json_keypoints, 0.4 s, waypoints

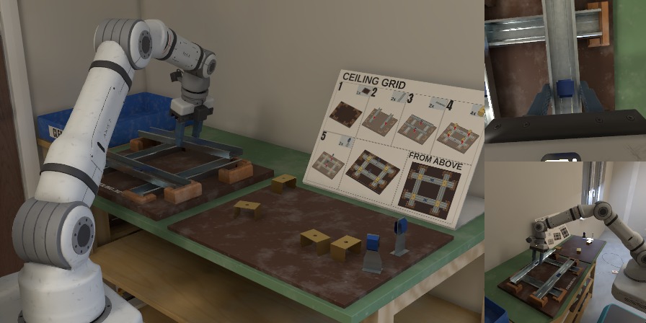R 604 408 936, -3 29 -96, 99 11 0, 47. Camera -336 -1066 1471, 57 75 -33, 79 -61 -3
{"arm": {"points": [607.6, 372.8, 1050.5, 570.7, 404.3, 935.8, 636.8, 411.6, 935.8]}}

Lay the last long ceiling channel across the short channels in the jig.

{"arm": {"points": [607.6, 377.9, 1029.1, 575.6, 410.0, 914.5, 631.9, 416.1, 914.5]}}
